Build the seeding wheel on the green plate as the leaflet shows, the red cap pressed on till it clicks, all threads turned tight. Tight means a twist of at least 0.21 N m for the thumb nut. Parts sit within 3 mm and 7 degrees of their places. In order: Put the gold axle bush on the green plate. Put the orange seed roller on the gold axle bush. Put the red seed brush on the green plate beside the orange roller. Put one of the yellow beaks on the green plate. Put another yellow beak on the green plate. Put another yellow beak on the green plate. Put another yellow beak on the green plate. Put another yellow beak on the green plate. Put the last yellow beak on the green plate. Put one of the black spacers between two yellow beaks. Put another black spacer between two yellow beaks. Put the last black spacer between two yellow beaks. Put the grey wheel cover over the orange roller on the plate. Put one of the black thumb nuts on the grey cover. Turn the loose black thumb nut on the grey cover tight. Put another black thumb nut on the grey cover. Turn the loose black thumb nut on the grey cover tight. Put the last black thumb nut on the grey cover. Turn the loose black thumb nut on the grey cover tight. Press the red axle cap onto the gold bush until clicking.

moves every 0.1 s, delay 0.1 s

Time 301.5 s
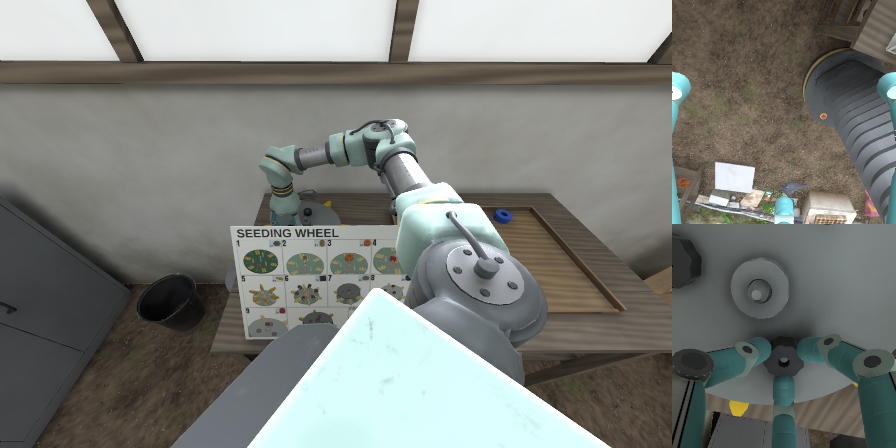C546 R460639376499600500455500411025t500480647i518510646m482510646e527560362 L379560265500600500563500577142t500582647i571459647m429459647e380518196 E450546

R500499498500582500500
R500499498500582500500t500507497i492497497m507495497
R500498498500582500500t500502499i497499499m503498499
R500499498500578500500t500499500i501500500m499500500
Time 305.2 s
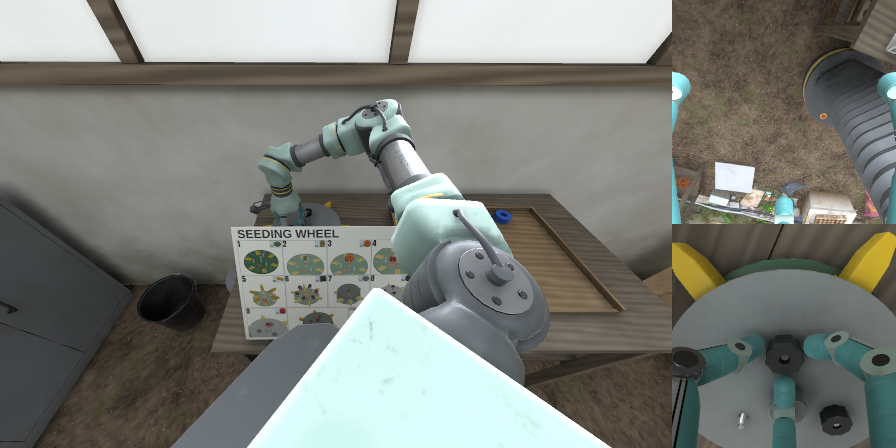C546 R460640376500600500481500598032t500477646i521512646m480512647e523551362 L379561265500600500563500577142t500582647i571459647m429459647e379519196 E450546

R500500499500467500500t500504500i497498500m504497500
R500500498500516500500t500499500i497498500m500501500
R500499499500554500500t500502499i498499499m504499498
R501500499500573500500t500506497i494497497m508496496e497505500
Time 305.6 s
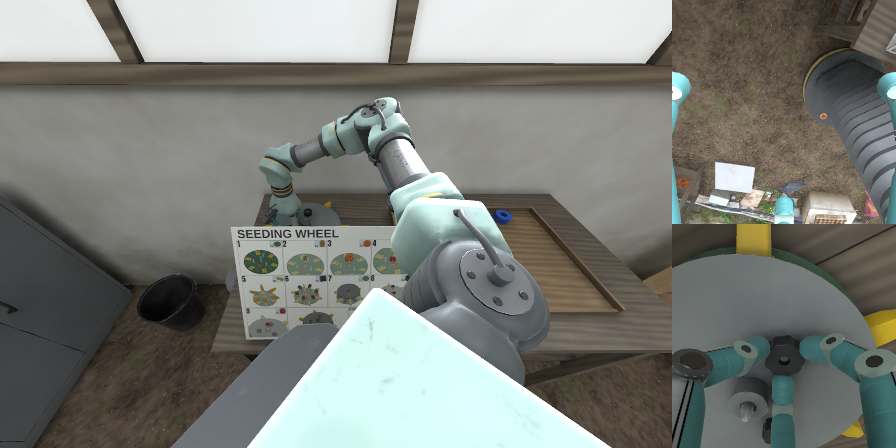C546 R460640376500600500453500588028t500478647i519511647m480511647e523551362 L379561265500600500563500577142t500582647i571459647m429459647e379519196 E450546

R501499499500579500500t500509496i491496495m512492494
R501499499500581500500i490496496m511491495
R501498498500582500500t500508497
R501498498500583500500m510491495
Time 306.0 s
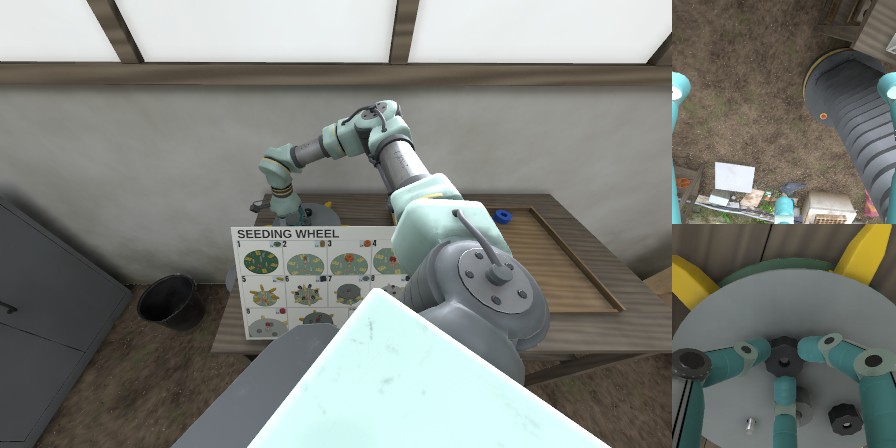C546 R460640376500600500524500597025t500480646i518510646m482511646e523552362 L379561265500600500563500577142t500582647i571459647m429459647e379519196 E450546

R501498498500583500500
R501498498500582500500m509491495
R501498498500582500500
R501498498500582500500
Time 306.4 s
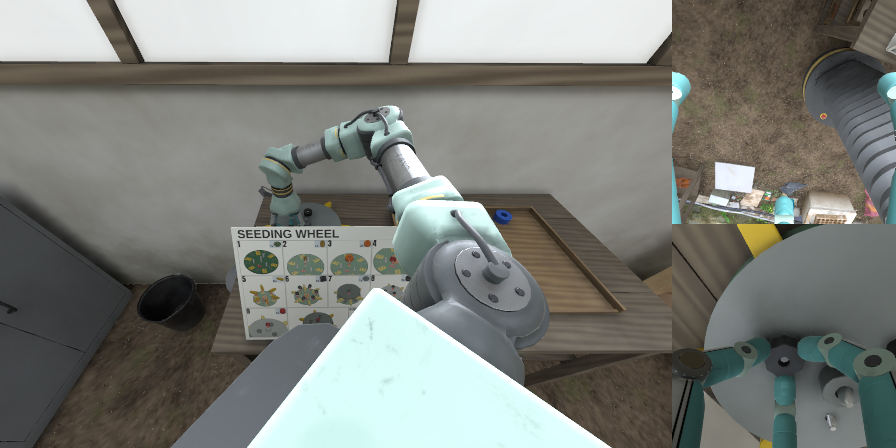C546 R460640376500600499595500531025t500480646i519510646m483511646e525555362 L379561265500600500563500577142t500582647i571459647m429459647e379519196 E450546

R500499498500582499500
R500499498500583499500
R500499498500583500500e497508500
R501498498500583500500i490497496m508490495
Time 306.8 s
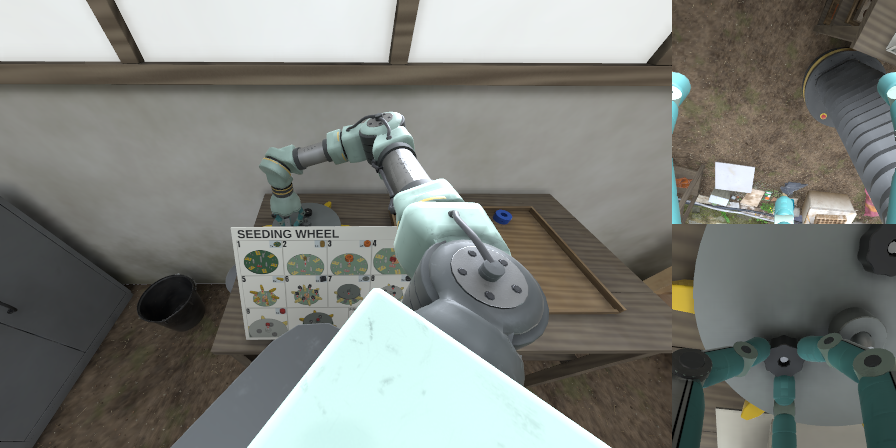C546 R460640376500600499584500445025t500479646i518510646m482511646e526558362 L379561265500600500563500577142t500582647i571459647m429459647e379519196 E450546

R501498498501582500500
R500498498500582500500
R500499498500582500500
R500499498500582500500
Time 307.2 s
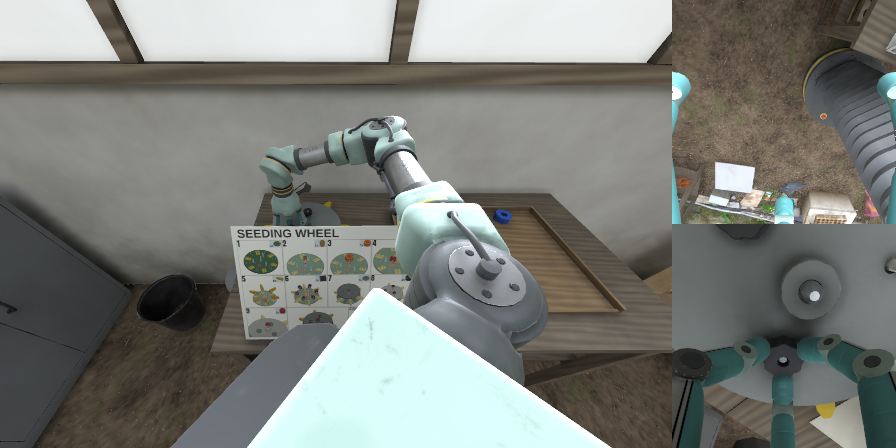C546 R460640376500600500509500400025t500479646i518510646m481509646e527560362 L379560265500600500563500577142t500582647i571459647m429459647e379519196 E450546

R500499498500582500500
R500498498500582500500
R500498499500582500500e497509499
R500498499500582500500t500507497i494498497m507494496
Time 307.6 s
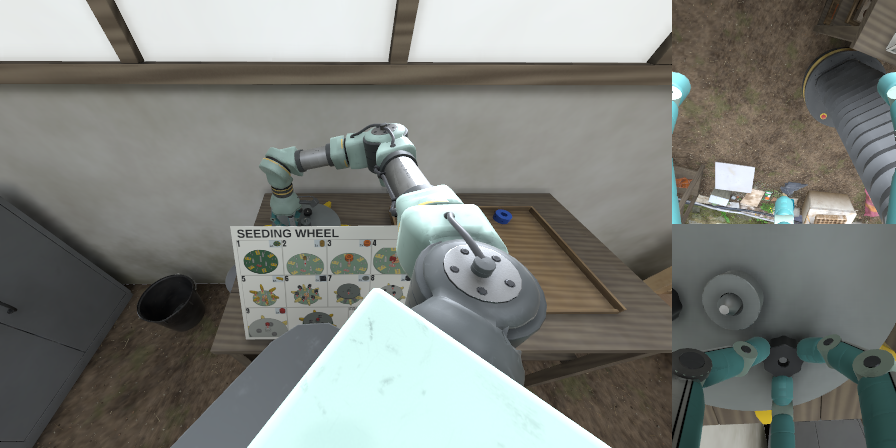C546 R460640376499600500428500430025t500479646i517510646m481509646e528563362 L379560265500600500563500577142t500582647i571459647m429459647e379519196 E450546

R500499499500583500500t500502499i498499499m503498499
R500499499500579500500t500499500i501500500m500501500
R501499499500558500500t500498500i502501500m498501500
R501499499500533500500t500497500i502502500m497501500
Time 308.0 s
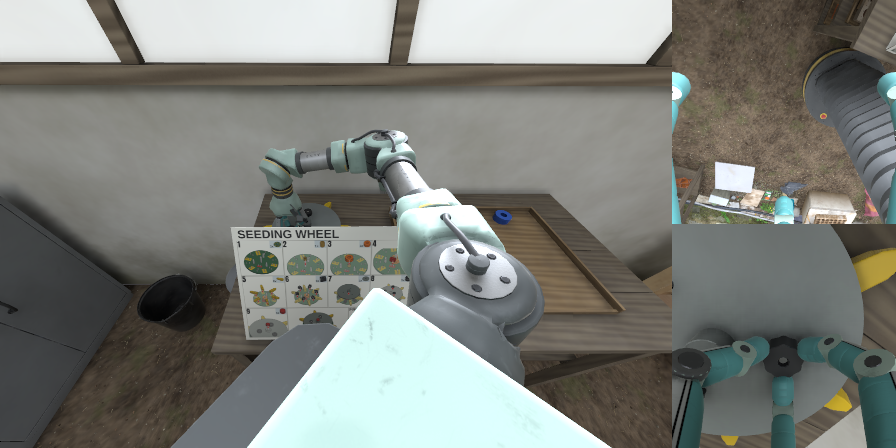C546 R460641376500600500401500511028t500478647i519510646m481511647e528567362 L379561265500600500563500577142t500582647i571459647m429459647e379519196 E450546

hold
Ri501501500
hold
Ri501501501m500501500
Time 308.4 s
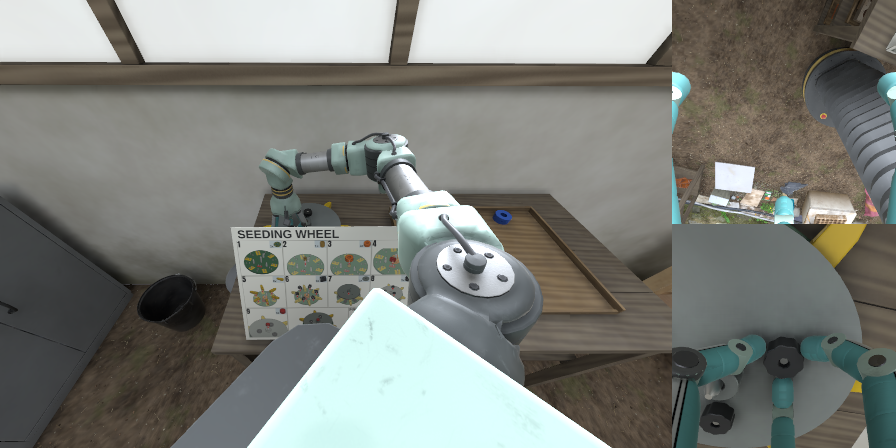C546 R460641376500600500405500530033t500475647i520512646m478511647e528567362 L379561265500600500563500577142t500582647i571459647m429459647e379519196 E450546

R500498498500496500500
R500497499500475500500i501501501
R500496499500452500500t500499500i501500500
R500495499500433500500
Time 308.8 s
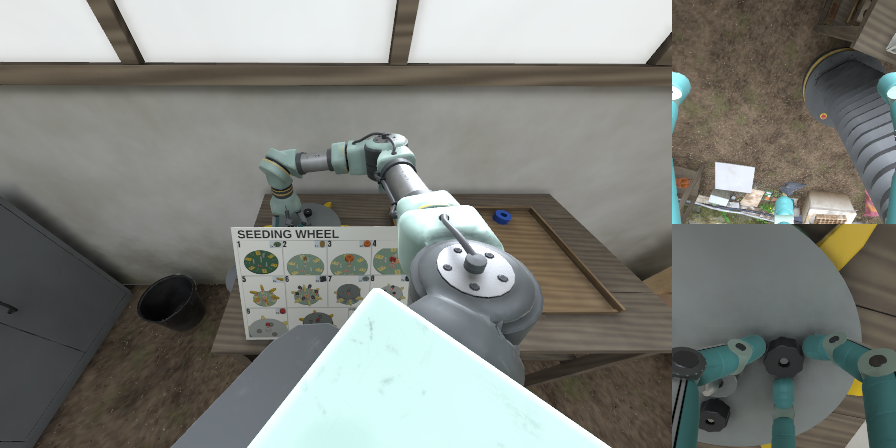C546 R460641376500600500400500509034t500475646i521513647m478512647e528566362 L379561265500600500563500577142t500582647i571459647m429459647e379519196 E450546

R501495498500424500500
R501496498500420500500e495488501
R501497499500419500500e494487501
R501498499500419500500
